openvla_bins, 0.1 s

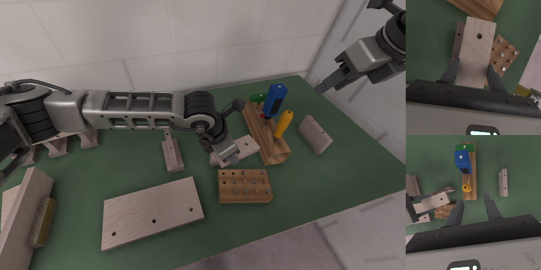R 291 -111 394, -13 30 95, 95 -25 21, 42. L 74 48 496, 39 45 81, 42 69 -58, 56. Base. Head 0 50. Camera 536, 0 -64 -77

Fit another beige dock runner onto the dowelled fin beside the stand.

128 128 128 128 128 128 98 126 122 135 128 128 128 106 128 128 128 128 128
